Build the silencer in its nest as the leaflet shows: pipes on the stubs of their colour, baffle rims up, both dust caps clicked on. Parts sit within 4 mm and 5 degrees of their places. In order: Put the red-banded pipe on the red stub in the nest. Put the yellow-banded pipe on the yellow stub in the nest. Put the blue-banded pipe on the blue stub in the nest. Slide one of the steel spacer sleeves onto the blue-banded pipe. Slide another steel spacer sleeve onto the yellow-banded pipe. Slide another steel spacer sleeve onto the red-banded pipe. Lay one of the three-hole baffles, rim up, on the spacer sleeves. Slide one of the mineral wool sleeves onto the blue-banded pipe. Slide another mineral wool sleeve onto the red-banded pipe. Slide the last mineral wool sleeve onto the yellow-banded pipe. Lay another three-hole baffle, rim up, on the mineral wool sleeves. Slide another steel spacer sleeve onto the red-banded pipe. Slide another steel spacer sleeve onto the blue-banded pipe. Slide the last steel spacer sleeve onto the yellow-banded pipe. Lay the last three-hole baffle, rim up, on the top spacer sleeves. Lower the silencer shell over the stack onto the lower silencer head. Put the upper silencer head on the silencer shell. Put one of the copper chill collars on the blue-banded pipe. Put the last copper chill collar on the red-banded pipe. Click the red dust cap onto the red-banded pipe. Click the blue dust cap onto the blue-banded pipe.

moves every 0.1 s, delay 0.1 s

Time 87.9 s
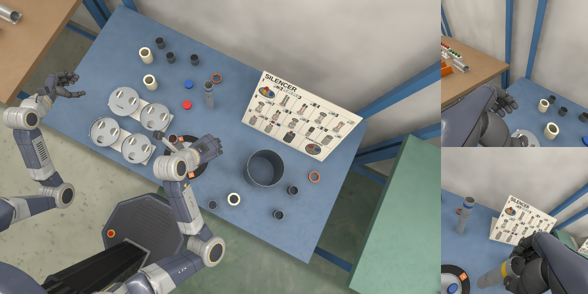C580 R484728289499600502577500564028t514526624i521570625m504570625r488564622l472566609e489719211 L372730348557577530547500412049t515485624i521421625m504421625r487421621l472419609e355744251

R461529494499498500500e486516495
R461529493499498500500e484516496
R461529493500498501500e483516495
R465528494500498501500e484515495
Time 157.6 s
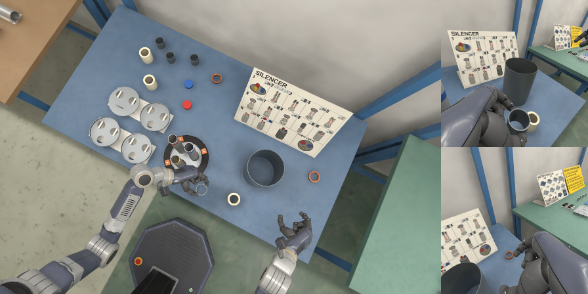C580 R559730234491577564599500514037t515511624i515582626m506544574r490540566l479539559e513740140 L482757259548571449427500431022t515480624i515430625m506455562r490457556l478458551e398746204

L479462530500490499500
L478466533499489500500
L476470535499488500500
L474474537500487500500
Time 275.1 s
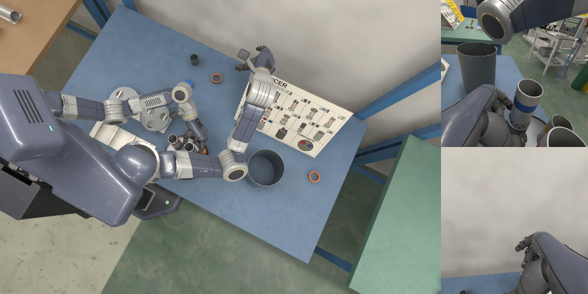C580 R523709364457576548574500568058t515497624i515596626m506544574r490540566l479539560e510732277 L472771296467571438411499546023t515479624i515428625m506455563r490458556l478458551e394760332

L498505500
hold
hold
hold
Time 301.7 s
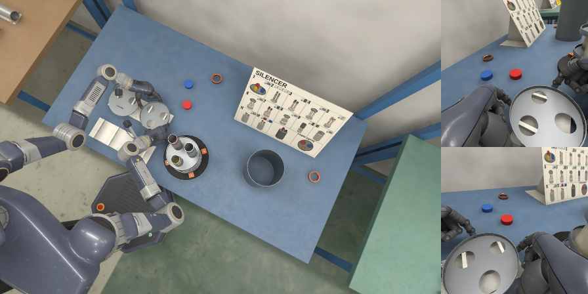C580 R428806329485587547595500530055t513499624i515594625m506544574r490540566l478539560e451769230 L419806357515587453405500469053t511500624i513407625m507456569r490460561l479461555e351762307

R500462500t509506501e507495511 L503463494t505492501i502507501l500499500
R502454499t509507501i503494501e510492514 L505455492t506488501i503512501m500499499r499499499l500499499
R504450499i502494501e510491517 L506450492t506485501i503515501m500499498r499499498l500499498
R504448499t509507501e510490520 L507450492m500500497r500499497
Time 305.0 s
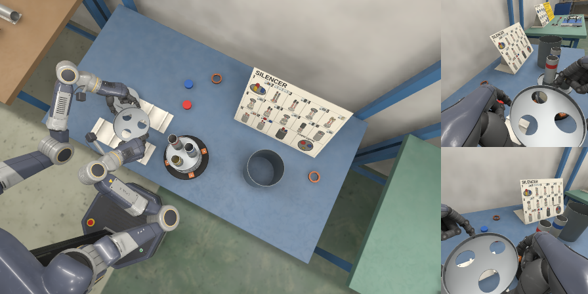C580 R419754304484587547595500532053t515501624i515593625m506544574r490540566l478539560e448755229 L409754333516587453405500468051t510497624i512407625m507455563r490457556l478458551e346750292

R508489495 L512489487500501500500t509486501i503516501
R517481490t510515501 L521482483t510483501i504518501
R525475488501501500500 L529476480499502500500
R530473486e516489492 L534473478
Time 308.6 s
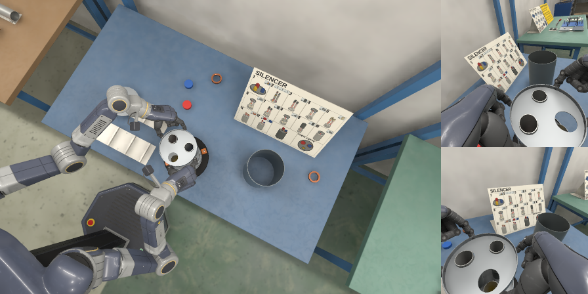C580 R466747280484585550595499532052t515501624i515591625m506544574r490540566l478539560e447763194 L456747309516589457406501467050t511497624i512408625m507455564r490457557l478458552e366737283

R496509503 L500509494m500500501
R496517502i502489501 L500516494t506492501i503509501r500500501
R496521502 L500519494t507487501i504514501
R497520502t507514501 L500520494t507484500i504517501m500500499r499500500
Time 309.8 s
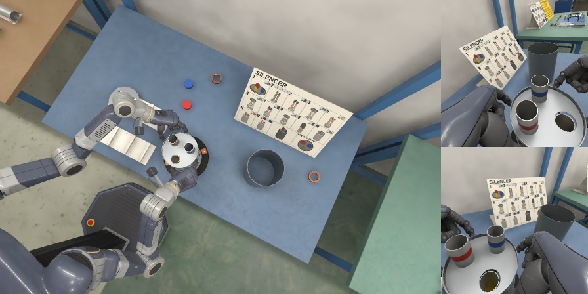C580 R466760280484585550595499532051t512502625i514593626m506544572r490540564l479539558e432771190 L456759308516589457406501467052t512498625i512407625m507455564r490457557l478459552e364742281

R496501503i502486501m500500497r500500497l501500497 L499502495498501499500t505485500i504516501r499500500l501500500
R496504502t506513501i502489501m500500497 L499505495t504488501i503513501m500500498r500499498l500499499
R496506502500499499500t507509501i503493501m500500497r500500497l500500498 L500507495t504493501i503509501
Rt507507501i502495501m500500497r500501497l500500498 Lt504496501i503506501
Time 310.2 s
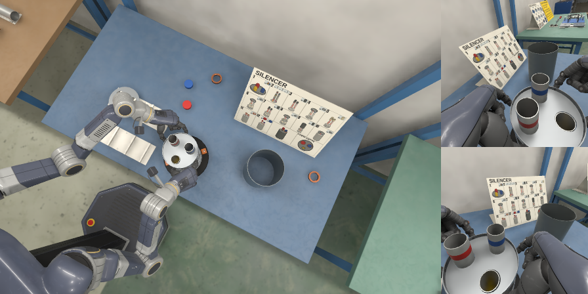C580 R466761280484585550595499532050t511503624i513592626m506544569r490540561l479539555e431771190 L456761309517588456406502467050t512497624i512408625m507455564r490457557l479459552e363743281

Ri502494501m500500497l500501498 L500500494t505498501i503505501m500500501
Rt506510501i502491501m500500497r500501498 Li503503501m500500502r500501502l500501501
Rt507514501i502487501m500500497r500501498l500501499 Li503504501m500501503r500501503l500501502
R496501502t507515501i502486501m500501498l500501499 L500501495t505493500i503509501
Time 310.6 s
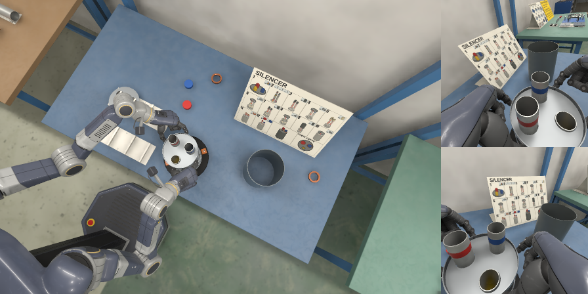C580 R466762280485586549595498532051t512503624i513592626m506544565r490541558l479540553e430772190 L456761308517588456406502467052t512498625i512407625m507455565r490458558l478459552e363743281

R496508502500500501500m500501498r500501499l500501499 L500508495499501500500t505488500i503515501r499500500
R497513503r499501499l500501499 L500513495t505484500i503518501m500499498r500499498l501499499
R497512503 L500513495t505489501i503514502l501499498
R496509502 L500510495499501500500t505493501i503510501m500500497r500499498
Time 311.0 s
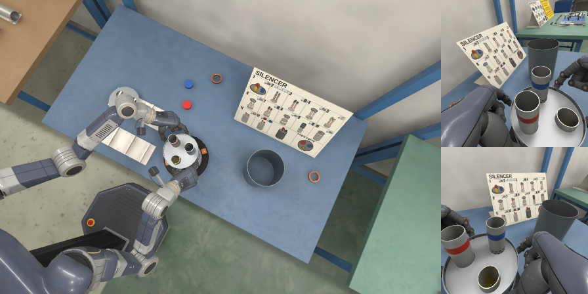C580 R466766280484586549595500532050t511503625i512591626m506545563r490542557l478541551e426773190 L456765309516588456406501467049t512496624i512408625m507456566r490458558l478459553e363744281

R496507502e495502499 L499507494t505496501i503506501m500500498l500500499
R496505502e499501499 L499505495i503507501m500500499
L500502495t505493501i504509501
Rt508515500r500501499 Lt505491500i504511501
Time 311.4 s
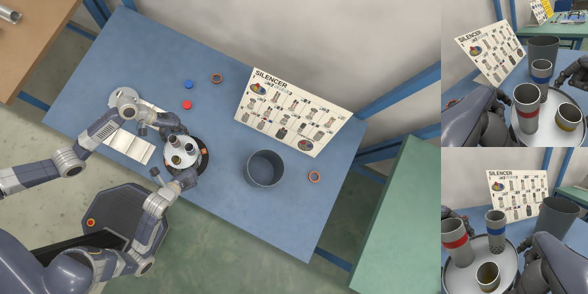C580 R466769280484586549595499532050t512503625i513591626m506545563r490542556l478542551e423774190 L456769309516588455405501467051t512497624i512407625m507456563r490457557l478459552e362745280

Lt504489500i503514501r500500499
Lt504490500i503512501
R497499502t505509501i501492501 L500499495t503494501i502508501
R498499500t501502500i500498500 L499499497t501499500i501502500r500500501
R498500497t500499500i500501500 L498499500t500501500i500499500
R499500495t500498500i500503500 L497499503t500503500i500497500
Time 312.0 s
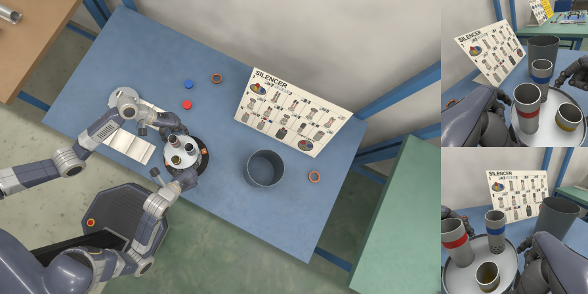C580 R466769280484586549595499532051t512502624i512592626m506545563r490543556l478542551e422774190 L456769309516588455405501468051t512497624i512407625m507455563r490457557l478459552e362745280

R500499494i500502500 L496499505t500503500i500497500
R501499493t501497500i501501500m500499503r500499502l500499501 L496499506t501504500i501498500m500500502r500500501l500501501
R501499494t502497500i502501500m500499507r500497503l501497503 L497499505t502503500i502499500m500501506r500500502l500501504
Ri502502500m500498507r500498506l501498505 Lt502502500m500500506r500503504l500501503
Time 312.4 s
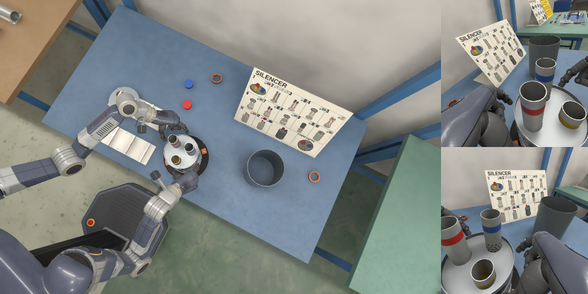C580 R466769277484585550595499532054t512500624i513594626m506544564r490542557l478541552e419775189 L455769311516588455405501468056t512501624i513404625m507456565r490457558l478459552e362744282

Rt502498500m500499507r500499504 Lt502501500m500500506r500502504l501502503
Ri501501500m500500505l500500502 Li501500500m500500505r500501502l501502503
Ri501501500r500500502l500500502 Lr500500502l501501503
Lm500500502r500500502
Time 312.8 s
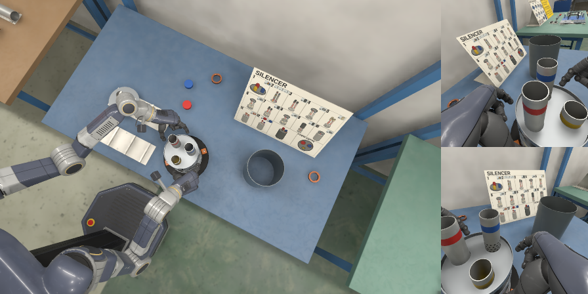C580 R466769277484585549595499532057t515498624i515596626m506543573r490540562l478539556e419775189 L455769311516588455405501468057t515502624i514404625m507456572r490460562l479462557e362744282

Rm500500501r500500502 Lr500500502
R498500499r500500502l501500502 L498499499m500500501r500500502l500500501
R497500499r500500502 L497499499r500500502l500500501
Rr500500502 Lr500500502
Rl500500501 Ll500499501
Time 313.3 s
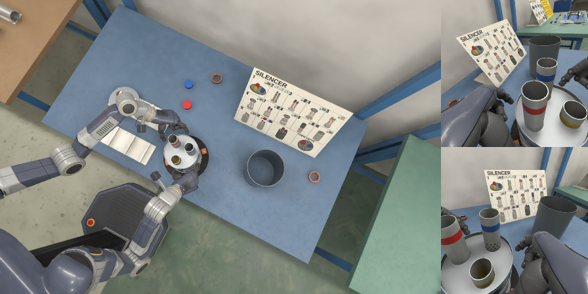C580 R466769277484585549595499532057t515497624i515596626m506543574r490540565l479539559e418775190 L455769311516588455405501468057t515502624i515404625m507456574r490460565l479462559e362744282

hold
R499499499t500498500i500502500 L499499500t500501500
R501492494t500494500i500506499 L497493505t500506500i500494500
R503482487 L494484511
R508471485500498500500 L493471514500499500500
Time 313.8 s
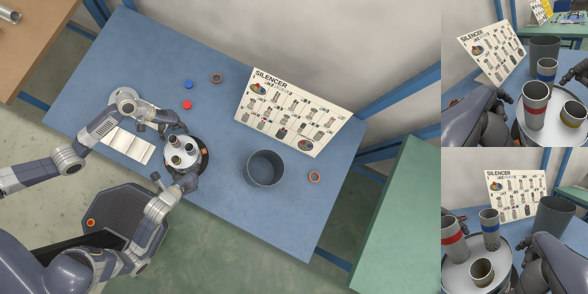C580 R466768276484585549595499532062t515495624i515599625m506543574r490540566l479539560e419775189 L454768312516588455405501468061t515505624i515402625m507456574r490460566l479461560e362744283

R514463487500494500500 L494460514
R521470496500489501500 L498454508500496500500
R527485505501484501500 L503453499499492500500
R529495510502483501500e532479494 L507461492498488499500
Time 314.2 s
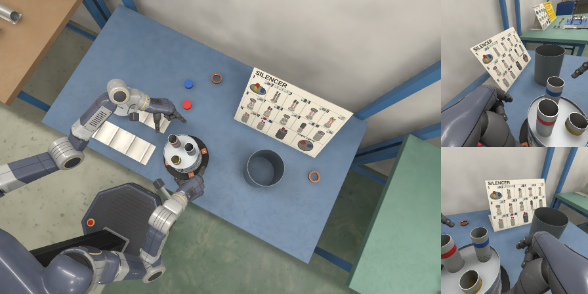C580 R473755271479586547591500540066t515492624i515602625m506543574r490540566l479539560e437768186 L453752318517588455406501465066t515508624i515398625m507456574r490460566l479461560e364737287

R529498511502484501500e528479497 L509473489498485498500
R523498509501486501500 L509484488498484498500
R516499506501490500500 L509491488499485498500
R509499503501495500500 L507495491499488499500
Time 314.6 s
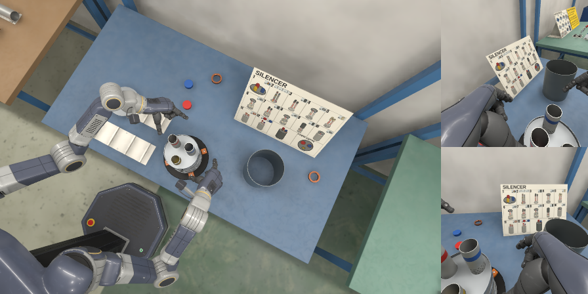C580 R485753276466584542579501562066t515492624i515602625m506543574r490540566l479539560e450759184 L457739314529586458416501446066t515508624i515398625m507456574r490460566l479461560e366737283

L504496493499492499500
L502498495499496499500
hold
L498499500500500500500
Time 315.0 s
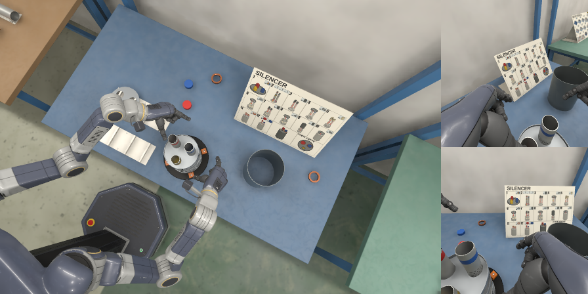C580 R487753276464584541576501566066t515492624i515602625m506543574r490540566l479539560e452757185 L460738311536585461424502435066t515508624i515398625m507456574r490460566l479461560e367739279

L498499500
hold
B501496500
B503488500
B505477500
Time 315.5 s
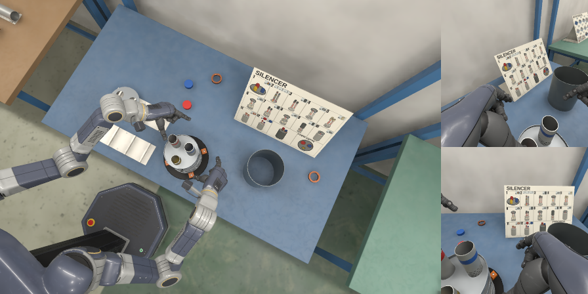C580 R488753276464584541576501565066t515492624i515602625m506543574r490540566l479539560e453757185 L461737311536585461424501435066t515508624i515398625m507456574r490460566l479461560e368739279

B507466499
B509457499
B510451499
B511448499
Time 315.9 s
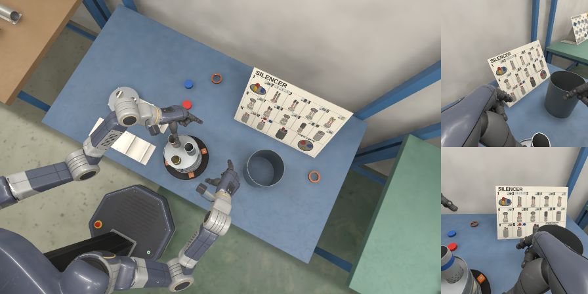C580 R501753272464584541576501565066t515492624i515602625m506543574r490540566l479539560e466757181 L475738307536585461424502435066t515508624i515398625m507456574r490460566l479461560e382739276

B512446499
B512446500
B511449500
B509455499
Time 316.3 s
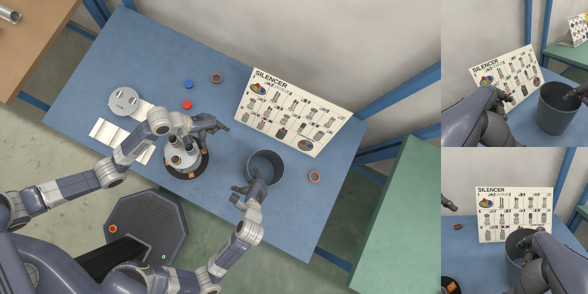C580 R526753266464584541576501565066t515492624i515602625m506543574r490540566l479539560e490757174 L499738300535585461424501435066t515508624i515398625m507456574r490460566l479461560e405739269

B508462499
B506471500
B504482500
B502492500
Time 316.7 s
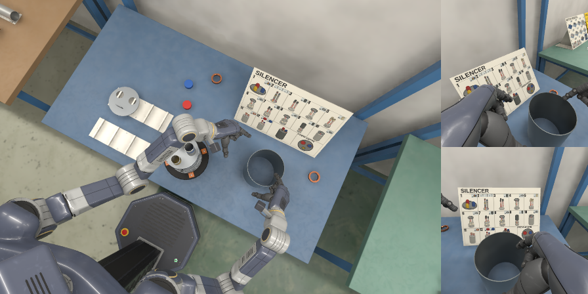C580 R543754260464584541576501565066t515492624i515602625m506543574r490540566l479539560e507757169 L517738295535585461424501435066t515508624i515398625m507456574r490460566l479461560e422739264

hold
hold
hold
hold
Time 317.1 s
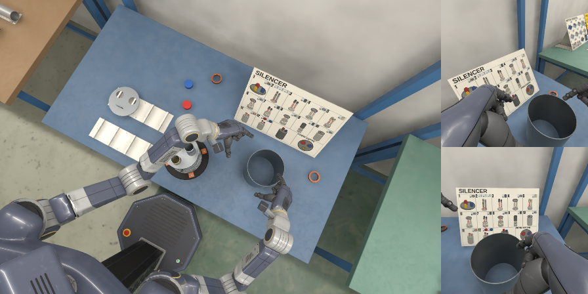C580 R544753260464584541576501565066t515492624i515602625m506543574r490540566l479539560e509758169 L517738295535585460424501435066t515508624i515398625m507456574r490460566l479461560e424739264

hold
hold
hold
hold
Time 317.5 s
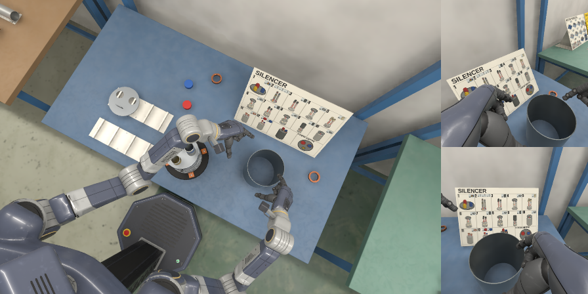C580 R545754260464584541576501565066t515492624i515602625m506543574r490540566l479539560e509757169 L518738295535585460424501435066t515508624i515398625m507456574r490460566l479461560e425739264

hold
R505501504500495500500 L500510497500495499500
R513504508501490500500 L502522493499490499500
R521506510501486501500 L505532490498487499500
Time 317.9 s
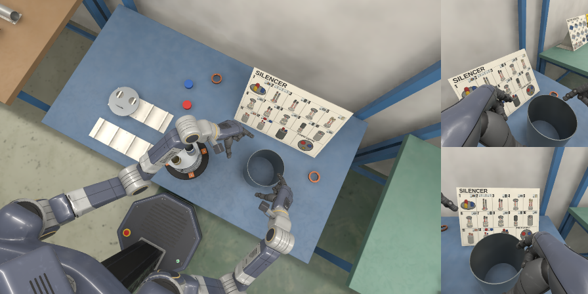C580 R546754261463584540574501567066t515492624i515602625m506543574r490540566l479539560e510757169 L518739295537585462426502433066t515508624i515398625m507456574r490460566l479461560e424741263

R526507511501484501500 L509537488498485499500
R527510512501484501500 L510538487499484499500
R525513511502485501500 L509535488499485498500
R518516507502489500500 L507527490499488498500
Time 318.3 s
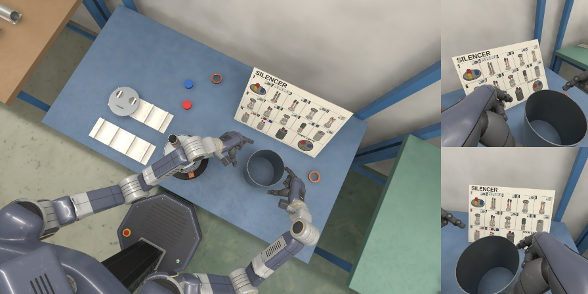C580 R557758266453582531556501583066t515492624i515602625m506543574r490540566l479539560e519748176 L523755290546583468443501418066t515508624i515398625m507456574r490460566l479461560e420750255

R510517504501494499500 L504519493499492499500
R504510501 L501509496500496500500
R500502500500500500500
L499499499500500500500
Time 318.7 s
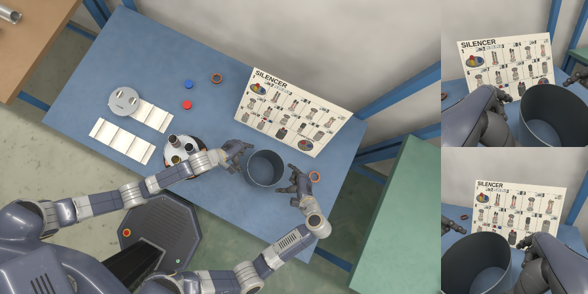C580 R563764268449582527546500589066t515492624i515602625m506543574r490540566l479539560e522745181 L526764287551582474454500411066t515508624i515398625m507456574r490460566l479461560e419754250

hold
R499501500 L499500499
R496508501 L503507498
R493515503 L507515496
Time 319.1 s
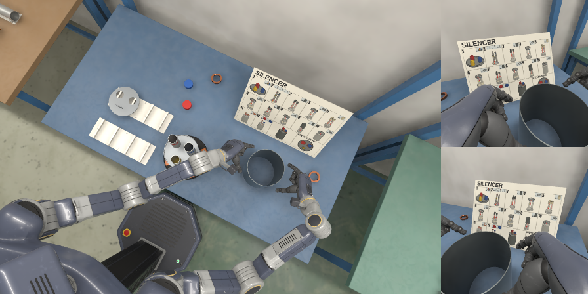C580 R563764268449582527546500589066t515492624i515602625m506543574r490540566l479539560e522745182 L526764287551582474454500411066t515508624i515398625m507456574r490460566l479461560e419753250

R493518504 L506518497
R495518503500500499500 L503518498
R497515500e498503500 L500516499
R497511499 L499511499
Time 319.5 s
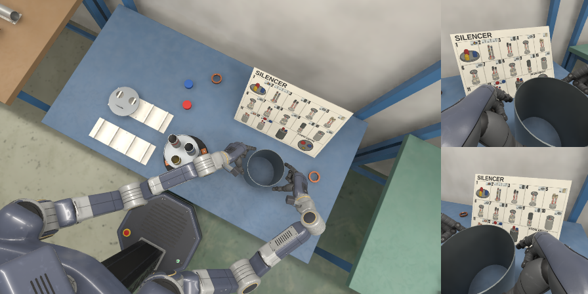C580 R561772270449582527546500589066t515492624i515602625m506543574r490540566l479539560e519749182 L529772286551582474454500411066t515508624i515398625m507456574r490460566l479461560e419754250

R496506500500500500500 L501505498
R493501502 L504501497
R493498503 L505499497
R493499503 L504499497
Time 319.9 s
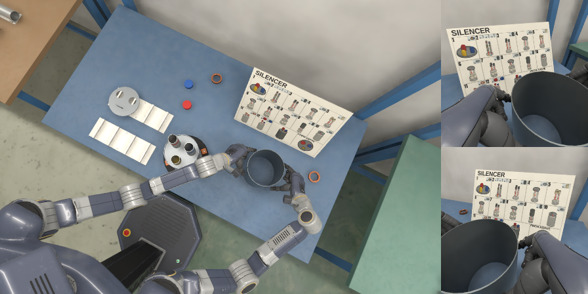C580 R559776270449582526546500589066t515492624i515602625m506543574r490540566l479539560e518750182 L530776285551582474454500411066t515508624i515398625m507456574r490460566l479461560e419754249

R493499503 L504499496
R493499502 L504498496
R492499503t501500500 L505498496t501500500
R491499503 L505498495
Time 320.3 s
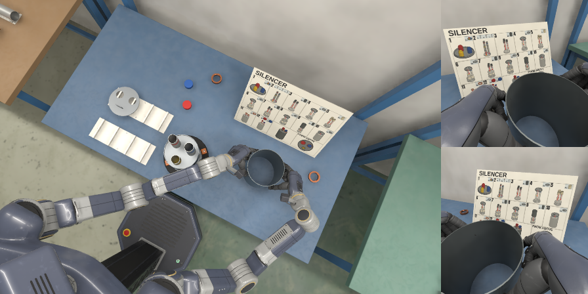C580 R557776271449582526546500589068t514491624i514604624m506543574r490540566l479539560e518751182 L532776284551582474454500411068t513509624i514397624m507456574r490460566l479461560e421752249

R489499504i502497502 L506498494i502502501
R488499505t502502501 L507497493t503497501i502503501
R487498505t503503501i502495502 L507497492i502503501m499500503
Rt502508502 Lt504494502i502503501
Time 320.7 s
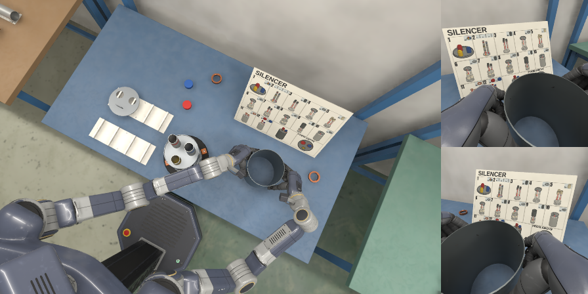C580 R557776271450582527548500588070t513489623i514605624m506543573r490540566l479539560e517752181 L533776285550582474455500411071t513512623i514397624m506457572r490460566l479461560e421751249

Rt502514503i501491503m500500499r500500498l500500498 Lt505493502
Rt502519504i501485504m500500497r500500497l501500497 Lt506492503m500499505
R488497506 L506494492
R488486506m500500497r500500497l501501497 L505483492t507491503i502503501
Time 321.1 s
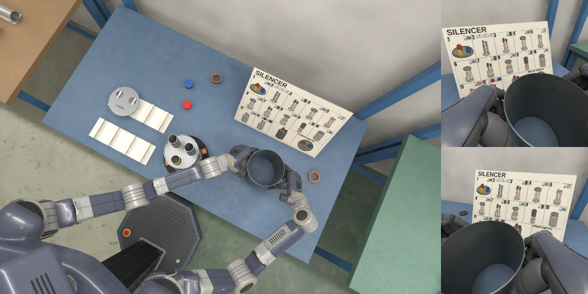C580 R557775271449582528548500588069t512491623i513604624m506544571r490540564l479539558e517752181 L533776285551582474454500411071t512513623i515397624m505457571r490460566l479461560e421751249

R487473505t504516504i503487503m500500497r500500497 L504470493t507490503i502504501m501499505
R482460505500499499500t506513503i504490503m500500497l500500498e508490498 L500455494t507491503i501505502m501500505
R476453506500500499500t507511503i504492503m500500497r500501497l500500498 L495447496500503499500t508491503
R472449507500500500500t508509502i505495502m500500497l500500498 L491444498500504499500t509491503m500500505
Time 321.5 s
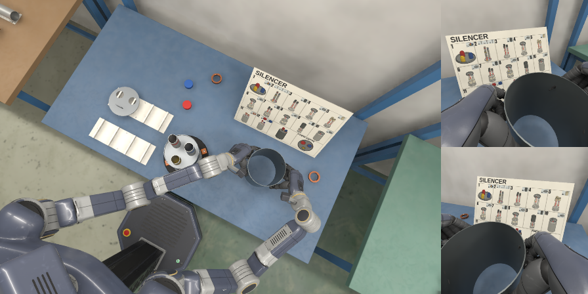C580 R556766272450582527549500587066t507492623i510602624m506545567r490540561l479540555e519749180 L532767285550582474454499411069t512510623i516396624m506456573r490460566l479461560e422750250

R470449508501500500500t508507503i505497502r500501498l500501498 L490445498500504499500t507493502i500504501m500500503
R471449508501500500500t508505502i505498501m500499500r500501499l500501499 L490446498500503499500t504489503i500509503m500500499r500500498l500500499
R471449507501500500500t508505502i505499501m500499502r500501501l500501501e513481505 L491446498500504500500t503483504i500515504m500500497r500500497l501500497
R472449507t508504502i505500501m500499503r500500502l500500502e514478506 L490447497500504500500t503479504i500518503m500500497
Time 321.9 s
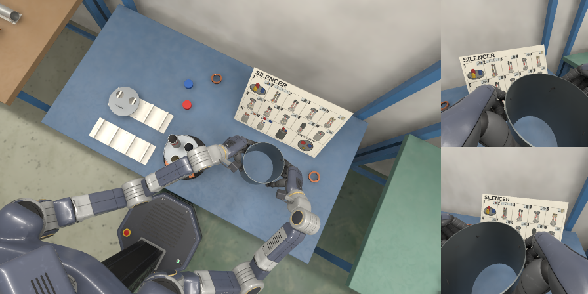C580 R549745273451582530552500585068t507491623i511603624m506545565r490541558l478540553e523744181 L526746287550582472451500413069t512511623i515397625m506457574r490460566l478461559e425746253

R471449507500499500500i504500501m500499504r500499503l501499503e514476509 L489447496500504500500m500500497r500500497l501499497
R471449507500500500500t508503502i504500501m500499505r500499503e513475511 L489447496500504500500t505480504i502515503m500500497r500500497
R472449507501501500500t508505502i503497501l501499502e512473512 L489447497501504499500t505485504i502511503m500500497r500500497l500500498
R472451507t507510503i502492503l500500501e512470513 L489449496501504499500t506487504i503509503m500500497r500500497l500500498
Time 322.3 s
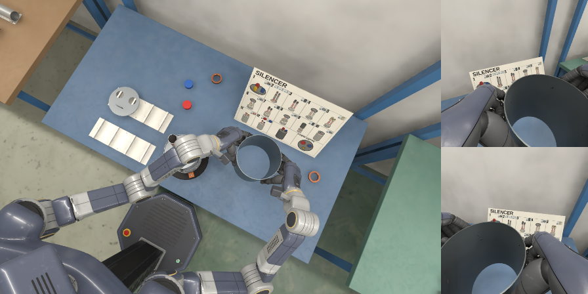C580 R542724275452582531555501583068t508491623i513605624m506544566r490541561l479540555e529734182 L519725290549582469448499415068t509510623i512399625m506456569r490460562l479460556e429737257

R474455506500500499500t507515504i502487504m500501501r500501498l500501499 L491453495500505500500t507491503i503506502m500500497l500500498
R477464506500500499500t506517504i502485504m500501498r500500497l500500498 L493462495t507489503i503507502m500500497r500499497l500499498
R481473505i502486504r500500497l500501498 L496472494501503500500t507491503i503505502l500499498
R485484504m500500497r500500497l500501498 L500483492t508489504i504507503
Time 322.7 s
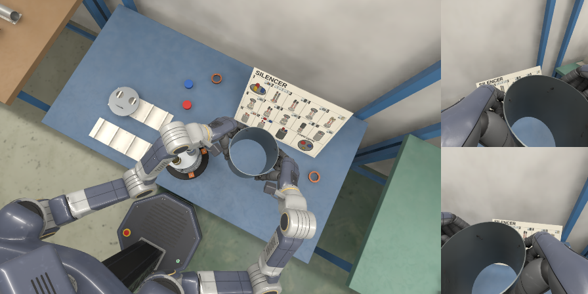C580 R535707276453582533558501581067t508492624i513604624m506544567r490541560l479540555e533723186 L514707292548582468445499417070t507511622i512398624m506455565r490459559l479460553e432726261

Rt507515503i503488503m500501497l500501498 Lt508484505i504511503r499499499
Rt507514503i503489503r500501498l500501498 L503496491t508488504i503507502
R490497504t507512503i503492503l500501498 L503496491500502499500t508483505i503512503r499499499
Rt508508503i504496502r499501499 Lt508486505i503509503m500500499r500499499l500499499 B500501500
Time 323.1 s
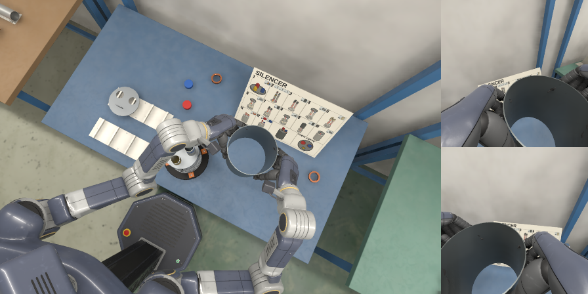C580 R534703276453582533558501581067t507492623i511602624m506545563r490541558l478541552e533720187 L513704292547582468444500417070t506511622i512398625m506455564r490458557l478459552e433724262

Rt508507502i504498501m500499502r499501500l501500500 Lt508489504i503506502 B497508500
Rt508506502i504499501m500499503r500500502l501499502 Lt509492503i504504502r500499500 B492521500
Rt508505502i504499501m500499504r500499503l501498503 Lt509491503i504506502m500501500r500500501l501501501 B487534500
Rt508504502i504500501m500499505r500499503l500499503 B484545500
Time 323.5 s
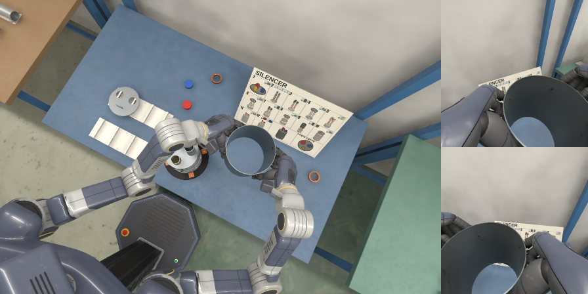C580 R532704277453582533558501581068t507491623i511603624m506545563r490542557l479541552e529720188 L510704292547582468444499417070t506511622i511397624m506454564r490457556l478458551e428724263

Rt508503502m500499505r500499503l500499503 Lt508489504i503509503 B482551501
Rt508504502m500500505 Lt508491503i503506502r500500499 B481553501
Rt507508502i502494502m500500504 Lt508493503i503505502m500501501r499500500 B482549500
R495499502501499500500t506513503i502489503m500501501r500501498l500501499 Lt508494503i503503502m500501502r500500501l500500501 B485540500
